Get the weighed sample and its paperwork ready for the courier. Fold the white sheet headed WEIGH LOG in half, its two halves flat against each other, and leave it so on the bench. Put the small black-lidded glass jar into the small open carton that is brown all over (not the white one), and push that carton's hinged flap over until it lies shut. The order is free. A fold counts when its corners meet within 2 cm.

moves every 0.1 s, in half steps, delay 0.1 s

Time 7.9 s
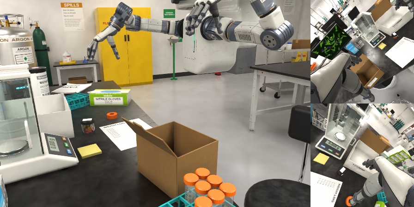C517 R440530522499600500406499466096t515488623i521606624m504606625r487607622l472604602e468494598 L539504458500600500594500535096t515512623i521394624m504394625r487393622l472396602e602509465

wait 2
R504502498497500497500
R510506495495500493500
R515512492494500489500
R519516488491500483500e499506504
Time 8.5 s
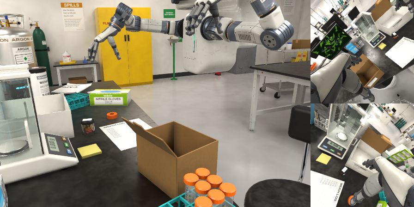C517 R442532520504600497406503466096t515488623i521606624m504606625r487607622l472604602e468496598 L539504458500600500594500535096t515512623i521394624m504394625r487393622l472396602e602509465

R526518486488500478500e499502507
R535518483485500475500e498510509
R543518480482500470500e498514509
R547518478480502463500e498516509
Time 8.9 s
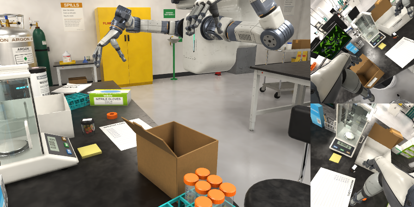C517 R449535517520597488408514465096t515488623i521606624m504606625r487607622l472604602e467497599 L539504458500600500594500535096t515512623i521394624m504394625r487393622l472396602e602509465

R551514477479504458500e498520509
R557508474476506456500e498518511
R560502474475508450500e498520514
R563494473474512443500e498520514 Le500500500
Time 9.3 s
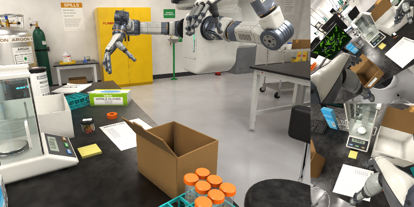C517 R462537511548583471414537463096t515488623i521606624m504606625r487607622l472604602e467500601 L539504458500600500594500535096t515512623i521394624m504394625r487393622l472396602e602509465

R560484474472514439500e498520517
R557474474473516435500e499526516
R550460475473520432500e499526516
R540454477474524425500e501530520
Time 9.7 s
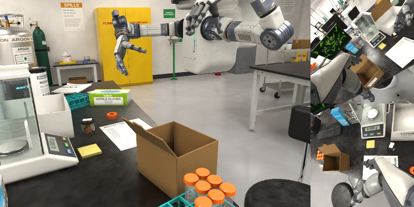C517 R476531504574545451435565461096t515488623i521606624m504606625r487607622l472604602e467505604 L539504458500600500594500535096t515512623i521394624m504394625r487393622l472396602e602509465

R529446480476526420500e502532521
R512438484477528416500e502526521
R494438486481530412500e504528522
R476440491482534407500e505534521
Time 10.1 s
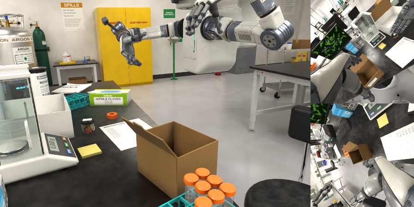C517 R481517499572488432474586457096t515488623i521606624m504606625r487607622l472604602e467511609 L539504458500600500594500535096t515512623i521394624m504394625r487393622l472396602e602509465

R456444498486534403500e507532525
R438456505488534401500e507528525
R421472509492536397500e508530524
R410492515493536396500e511532526
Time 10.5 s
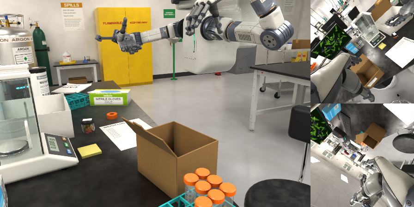C517 R468504499524442422526581448096t515488623i521606624m504606625r487607622l472604602e468517614 L539504458500600500594500535096t515512623i521394624m504394625r487393622l472396602e602509465

R405512521494534394500e512532525
R403536528499534392500e512528525
R407558533501534392500e512526525
R414580540503534391500
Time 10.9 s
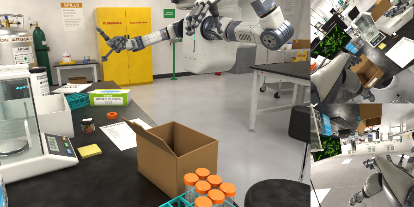C517 R445508504456449426562542434096t515488623i521606624m504606625r487607622l472604602e470524619 L539504458500600500594500535096t515512623i521394624m504394625r487393622l472396602e602509465

R430598544504532389500
R444606549506532394500
R457606553507532398500e512512525
R463600558512534402500e508506521
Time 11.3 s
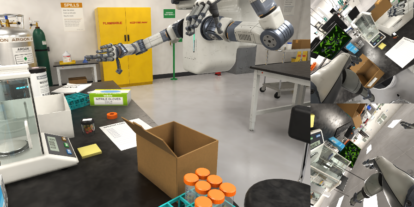C517 R427535516418514444554487417096t515488623i521606624m504606625r487607622l472604602e474529626 L539504458500600500594500535096t515512623i521394624m504394625r487393622l472396602e602509465

R467582562516536412500
R474558566521536421500
R483532563523532434500e496480510
R494518563522528441500
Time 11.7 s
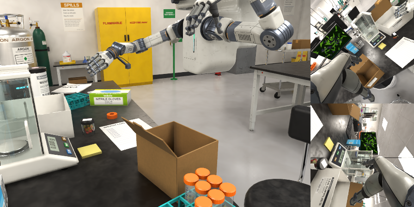C517 R422550529428562467523476406096t515488623i521606624m504606625r487607622l472604602e474527629 L539504458500600500594500535096t515512623i521394624m504394625r487393622l472396602e602509465

R507510561520524445500
R518500557521518451500
R528492553519514453500
R535488551519512453500
